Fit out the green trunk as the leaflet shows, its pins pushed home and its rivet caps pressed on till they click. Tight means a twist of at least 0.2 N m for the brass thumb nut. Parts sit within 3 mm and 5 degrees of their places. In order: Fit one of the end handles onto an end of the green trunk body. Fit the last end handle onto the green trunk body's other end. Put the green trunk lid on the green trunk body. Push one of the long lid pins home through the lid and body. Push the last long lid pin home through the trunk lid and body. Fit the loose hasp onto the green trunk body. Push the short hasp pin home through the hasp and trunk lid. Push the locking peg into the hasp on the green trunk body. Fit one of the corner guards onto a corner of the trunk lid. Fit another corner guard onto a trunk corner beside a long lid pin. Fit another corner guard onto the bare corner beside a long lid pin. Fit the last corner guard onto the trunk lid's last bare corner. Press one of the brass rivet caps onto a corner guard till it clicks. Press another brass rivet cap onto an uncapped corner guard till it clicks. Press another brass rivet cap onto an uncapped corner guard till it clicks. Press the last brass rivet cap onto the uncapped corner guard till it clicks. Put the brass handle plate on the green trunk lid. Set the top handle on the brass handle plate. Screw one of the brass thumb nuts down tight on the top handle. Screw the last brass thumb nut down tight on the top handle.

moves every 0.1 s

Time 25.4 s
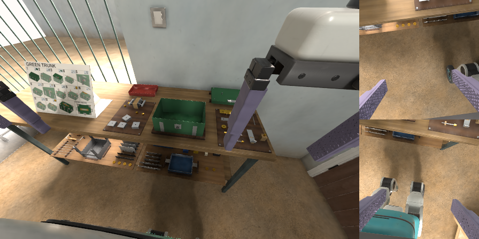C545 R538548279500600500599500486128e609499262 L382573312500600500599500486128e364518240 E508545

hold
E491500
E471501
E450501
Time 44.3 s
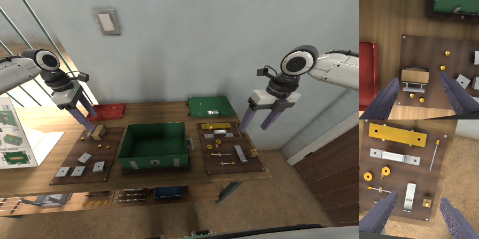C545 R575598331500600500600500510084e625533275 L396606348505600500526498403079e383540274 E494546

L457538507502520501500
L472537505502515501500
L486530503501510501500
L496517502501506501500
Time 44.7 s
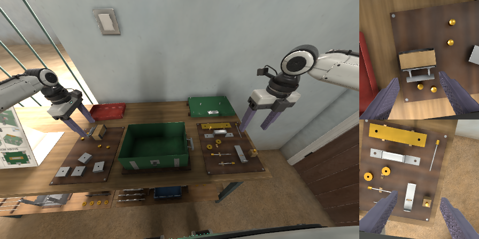C545 R575598331500600500600500510084e625533275 L385620349505600500506500400079e384546275 E494546

L500506501
hold
hold
L498507501500499500500
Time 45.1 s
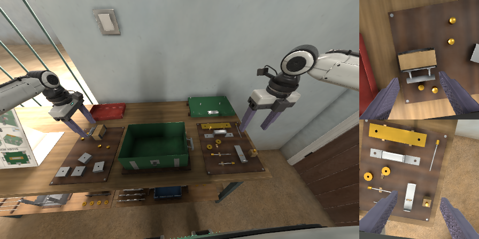C545 R575598331500600500600500510084e625533275 L385621350505600501505500400079e384547274 E494546

L497515501
L499518501
L500516500500500500460
L500509500500499500460
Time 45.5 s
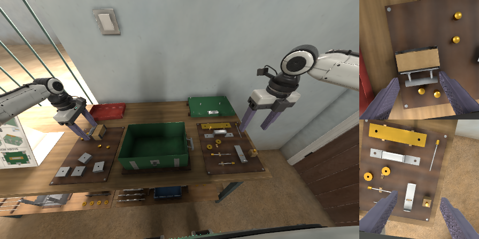C545 R575598331500600500600500510084e625533275 L384628350505600500506500400079e385550275 E494546

L500503500500499500460
L500500500500500500460
L500499504501500500460
L500500504501500500490
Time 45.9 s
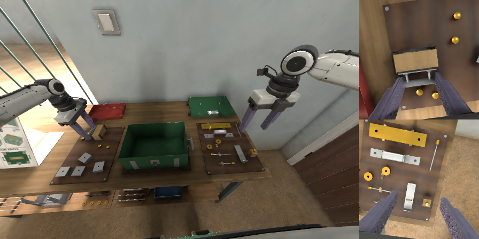C545 R575598331500600500600500510084e625533275 L384628349505600499507499400059e386550276 E494546

R499501502500499500500 L500498504501500500490
R495500513501492500500 L500489504501500500490
R491500526503483500500 L500478504
R487503538505471499500 L501470503
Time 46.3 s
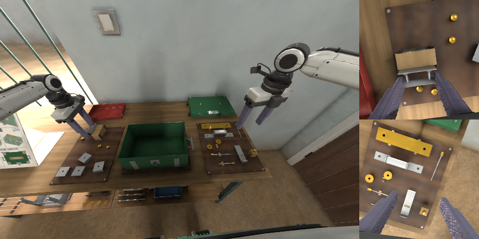C545 R572599338500600503596499528084e622533279 L384623349504600499506499400059e385549275 E494546

R484506546506460498500 L504468502e494482495
R484506544507455497500 L516470494501500500500e489483490
R487505539508453497500 L529474484
R489504533508453495500e487499512 L544479475499500501500
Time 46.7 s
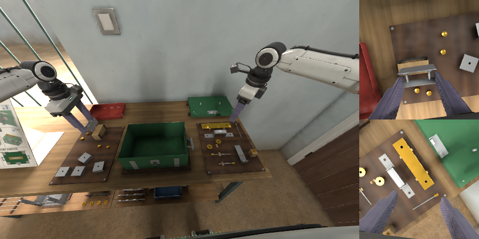C545 R566601356499599512557491581084e614533289 L393610345503600501506501400059e381542271 E494546

R490505530508453493500 L554485471499500501500
R489504529509453492500 L558493468499500501500
R490505528509453492500 L559497468499500501500
R491505527508453490500 L558503469499500501500e503499504
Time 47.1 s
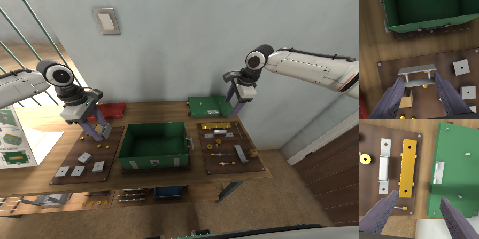C545 R562603369499597522489478597084e608534293 L418607332500600501506501400059e378541267 E494546

R491505527508454489500 L554507472
R490506528508455487500 L541510479499501500500
R490506529508455486500e486501509 L528511487
R489507532509455485500e484500510 L514507494
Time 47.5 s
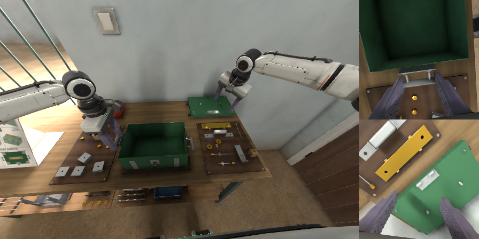C545 R557605381499595532426477564084e602535298 L434611324500600500505500400059e380542271 E494546

R488508536509455484500
R486510541508457484500
R484513544507461484500
R486515537506470487500
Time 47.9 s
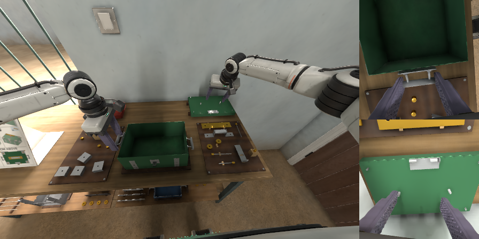C545 R551610399498591541400494507084e589538304 L434611324500600500506500400059e380543271 E494546

R491515526505481491500
R496509514503491496500
hold
R500500500501500500500
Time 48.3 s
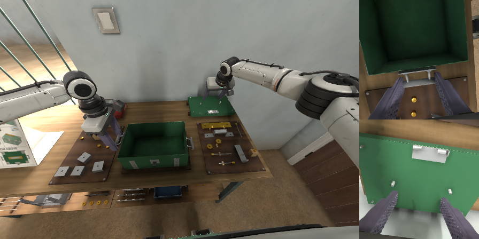C545 R549613404498590543400500494084e582542307 L434611324500600500505500400059e380543271 E494546

hold
R501500500
hold
hold
L501501500
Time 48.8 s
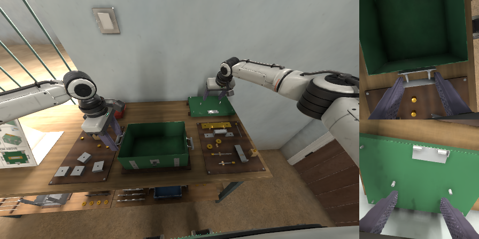C545 R549613404498590544400500494084e583542307 L434611324500600500506500400059e380543271 E494546

L501503499499499500500
L501505499
L500506500
L500506500
